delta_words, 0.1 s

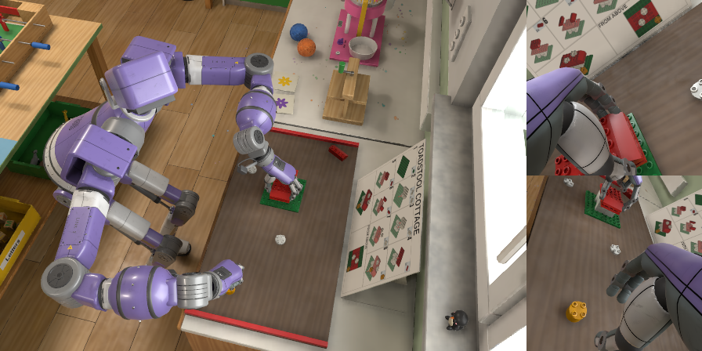R -94 1160 474, 0 100 0, 63 0 78, 44, tips 15 17 124, 24 76 125, 6 76 125, -10 40 66. L 60 1211 801, -1 100 -2, -97 0 26, 57, tips 15 -11 125, 24 -84 126, 7 -84 125, -10 -42 56. Base. Camera 1290, 0 81 58, 100 0 0

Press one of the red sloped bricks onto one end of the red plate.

R right 0 open 1t500500500i500500500m500500500r500500500 L down 5 tipaway 0 close 15t503459489i498523497m499521495r500500500 B500500500
